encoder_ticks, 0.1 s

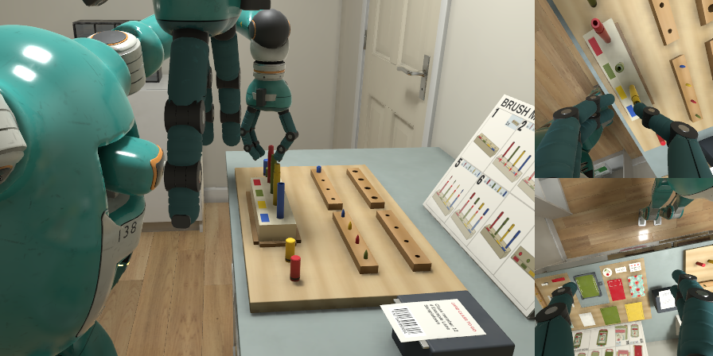R joints 131 104 -74 114 125 -115 -44, 321 -354 374, 0 0 -100, 0 100 0, 126, tips 0 -75 146, 12 74 147, -12 74 147. L joints 104 90 -75 134 -75 84 45, 346 246 173, 0 0 -100, 93 -38 0, 26, tips 0 22 145, 12 -21 147, -12 -21 146. Torso joints 449. Base. Camera 378 -688 493, -3 93 -37, 100 4 1
3536,3228,1208,3340,3471,740,1552,126,0,-75,146,12,74,147,-12,74,147,3236,3071,1191,3578,1200,3007,2564,26,0,22,145,12,-21,147,-12,-21,146,449,0,0,2048

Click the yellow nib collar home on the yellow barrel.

3536,3228,1208,3339,3471,740,1551,126,0,-75,146,12,74,147,-12,74,147,3229,3070,1188,3581,1192,3001,2565,26,0,21,145,12,-21,147,-12,-22,146,449,0,0,2048
